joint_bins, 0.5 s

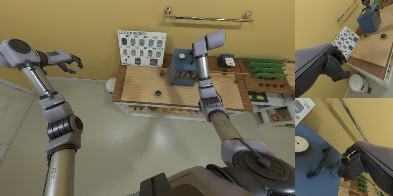R joints 36 27 85 -6 -88 16, 586 -552 327, -7 -28 -96, 85 -52 9, 18, tips 15 23 124, 22 67 125, 5 45 63, -12 43 56, -28 41 51. L joints 59 9 69 43 -102 -46, 682 240 378, 6 -8 -100, -53 84 -10, 28, tips 15 -25 125, 22 -69 126, 5 -68 125, -11 -41 66, -27 -38 59. Torso joints 611. Base. Camera 213 -19 838, 34 -12 -93, -33 -94 0

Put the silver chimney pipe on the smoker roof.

117 159 137 194 135 159 7 128 128 128 128 128 128 128 128 128 128 128 128 128 128 128 128 128 128 128 128 128 74 128 128 128 128 128 128 128 128 128 128 128 128 128 128 128 128 128 128 128
